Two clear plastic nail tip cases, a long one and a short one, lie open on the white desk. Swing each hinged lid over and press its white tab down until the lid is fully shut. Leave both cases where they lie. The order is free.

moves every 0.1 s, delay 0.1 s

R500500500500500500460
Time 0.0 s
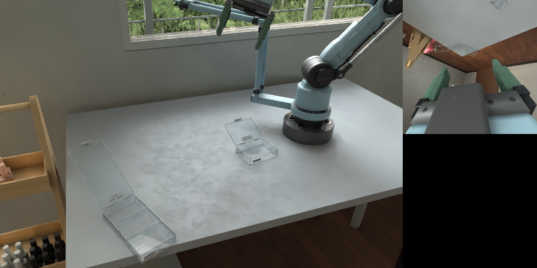C530 R520559470463580452592527472094

R499505501502497499460
R498514502505493498460
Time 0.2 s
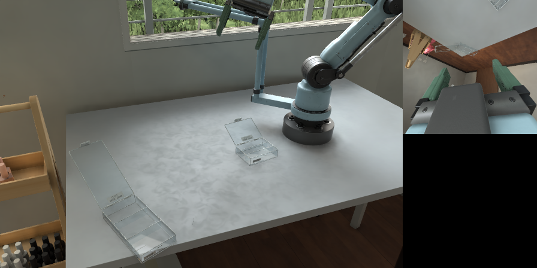C530 R520559471463580452592527472094

R497525504510488496460
R496535507513484494460
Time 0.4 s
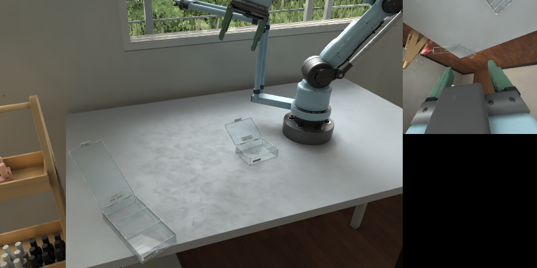C530 R519562471467582454594526478068

R495542512516480493460
R496547517517479493460
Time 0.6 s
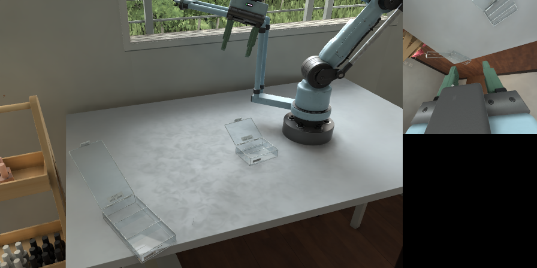C530 R519569472475587458597523491047

R498548520517479493460
R499549522516480493500
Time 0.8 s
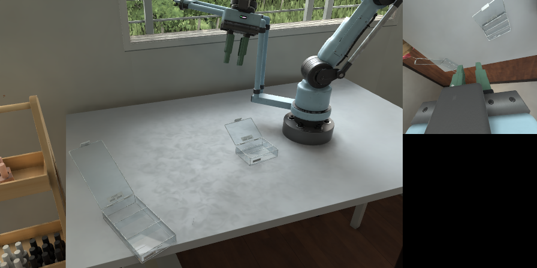C530 R518578476484592465598519507018

R500547523515481494500
R501547524514483494500
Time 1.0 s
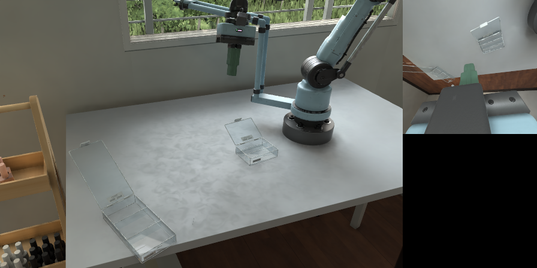C530 R518587480493596473597513522000

R503547524512485495500
R505547523511486495500
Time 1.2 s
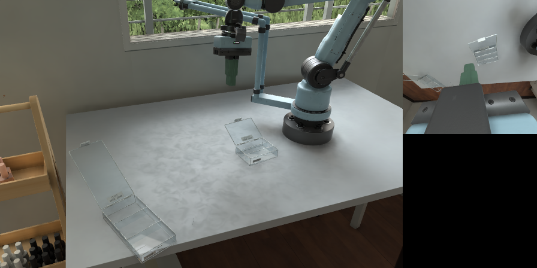C530 R518596484499598481594507533000

R507544521509489496500
R507540518507491497500
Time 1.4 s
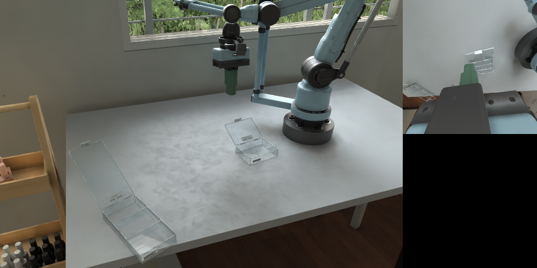C530 R519605489503599488591502542000

R506533514505495498500
R505525510503497499500
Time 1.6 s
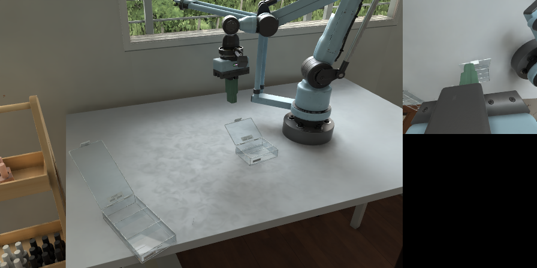C530 R520612492506600492588499547000

R503515506
hold
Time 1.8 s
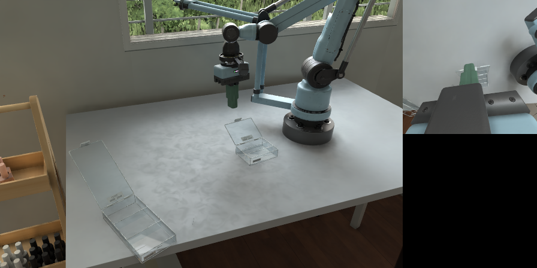C530 R521617494506600494588497548000

hold
hold
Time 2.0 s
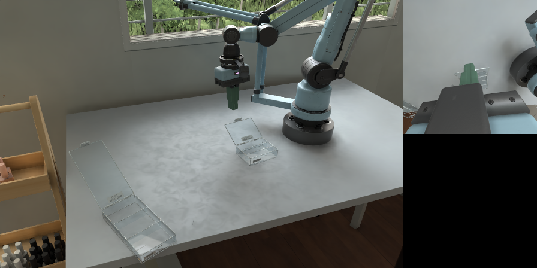C530 R522618494506600494588497548000

R499511498499500501500
R499522496
R500532495498500501500
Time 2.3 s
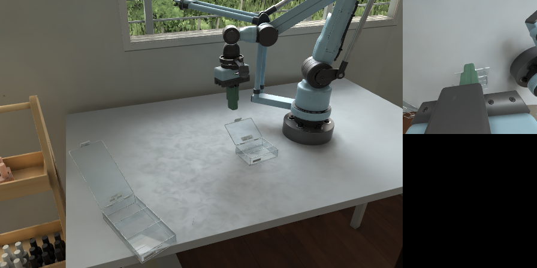C530 R521619494506600494588498548000

R502533495498500501500
R503528495498500500500
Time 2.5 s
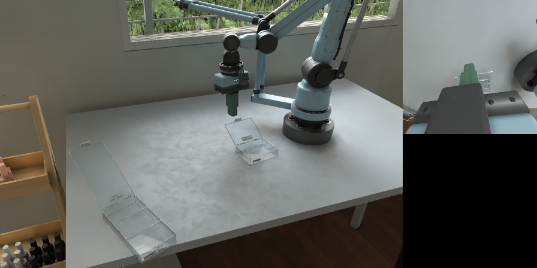C530 R521624493505600493588499548000

R503518494498500500500
R503505494
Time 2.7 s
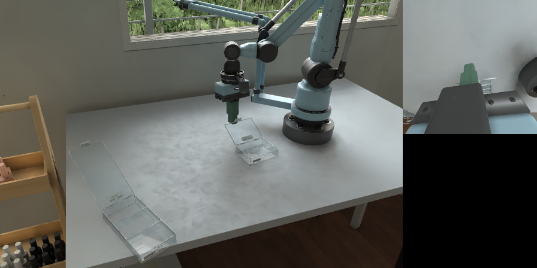C530 R522630492505600492588500548000

R504494493498500499500
R505485491
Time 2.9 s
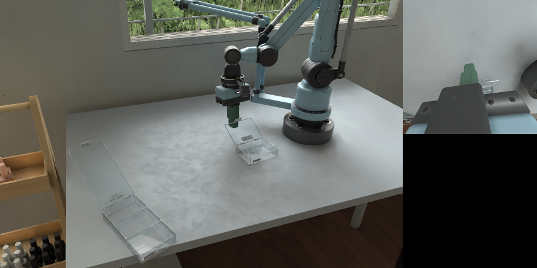C530 R522632491505599490588500548000

R507479488498500499500
R509477484497500498500
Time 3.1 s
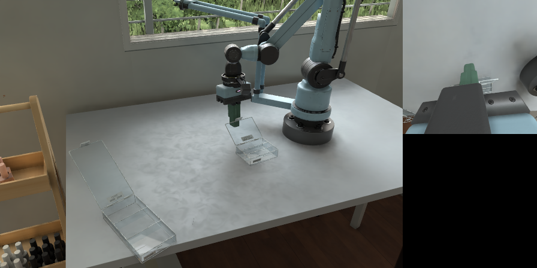C530 R523630489506599489588500548000

R511477480495500498500
R513480476496500499500
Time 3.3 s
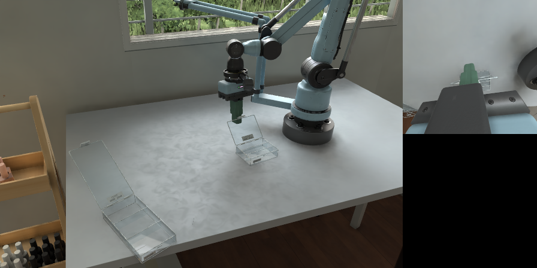C530 R525625487507599488588500548000

R515484474498500502500
R515489473499501505500
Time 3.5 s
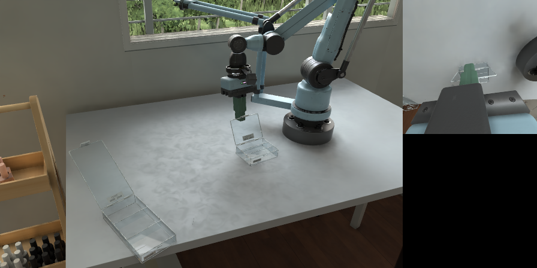C530 R527621482508599485588501548000

R515494472500501507500
R515500472502501509500
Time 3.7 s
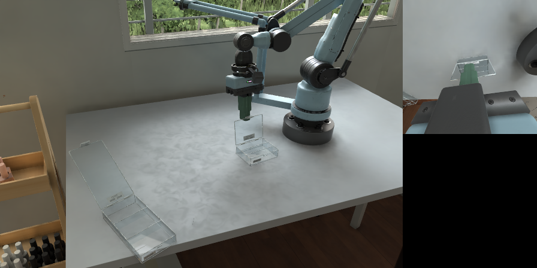C530 R530619477505599485588503548000

R515505473503500510500
R515510474503501510500
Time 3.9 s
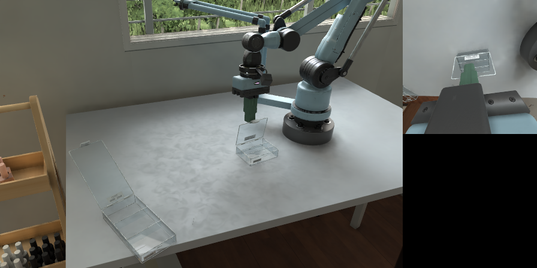C530 R533618472499599486588507547000

R514513474501501509500
R514517474498501507500
